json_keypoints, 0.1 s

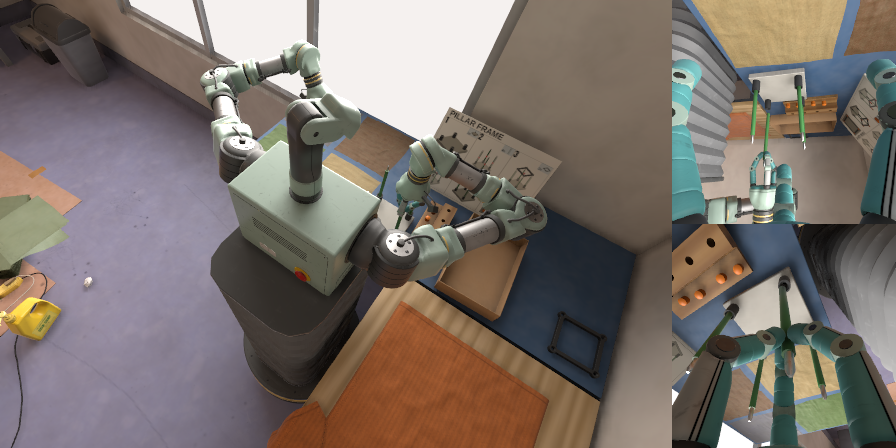R 324 -142 1031, 0 0 -100, -54 84 0, 5, tips 0 -7 146, 11 6 146, -10 6 146. L 453 231 1041, -10 -54 -84, 93 26 -27, 142, tips 0 82 147, 71 -41 147, -71 -41 147. Base. Camera -314 -267 1875, 47 26 -85, 58 -81 7
{"right": {"points": [323.7, -142.2, 1151.0, 330.6, -152.4, 1031.0, 317.3, -131.7, 1031.0], "thumb": [0.0, -7.4, 145.5], "index": [10.8, 6.0, 146.3], "middle": [-9.6, 5.6, 146.4]}, "left": {"points": [464.7, 295.7, 1141.0, 528.3, 251.9, 1018.5, 378.1, 210.0, 1062.7], "thumb": [0.0, 82.0, 146.6], "index": [71.1, -41.0, 146.5], "middle": [-71.1, -41.1, 146.5]}, "base": [0.0, 0.0, 0.000]}

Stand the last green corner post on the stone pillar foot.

{"right": {"points": [324.9, -144.6, 1148.0, 336.3, -162.6, 1027.7, 311.6, -124.1, 1028.3], "thumb": [0.0, 14.6, 130.5], "index": [-21.2, -9.0, 119.3], "middle": [21.4, -11.4, 119.4]}, "left": {"points": [464.7, 295.9, 1140.9, 528.2, 252.1, 1018.4, 378.0, 210.1, 1062.7]}}
